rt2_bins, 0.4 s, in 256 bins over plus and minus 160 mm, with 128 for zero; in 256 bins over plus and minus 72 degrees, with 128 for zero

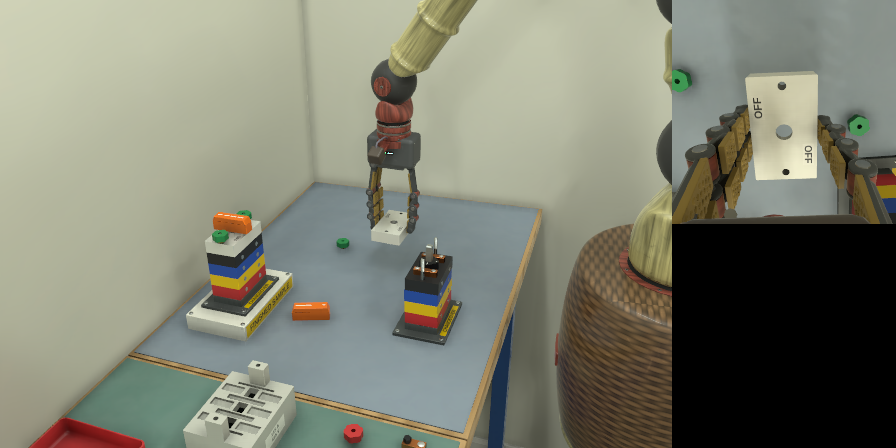R 527 -162 105, 1 0 -100, -99 13 -1, 57. Camera 244 1006 705, 29 -84 -45, -95 -30 -5

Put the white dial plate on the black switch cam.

0 92 188 180 128 128 131 163
